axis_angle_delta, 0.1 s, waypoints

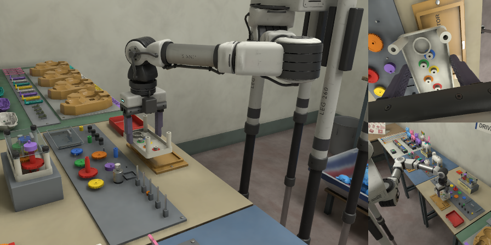R 662 5 66, -1 0 -100, -100 0 1, 73. Base. Camera 1036 792 457, -50 -78 -38, -85 53 3

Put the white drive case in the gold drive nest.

position: -1.6 -1.8 -2.8; rotation: -0.08 -0.99 -0.10 0.6; gripper: 6.3
base: 0.0 -0.1 0.0
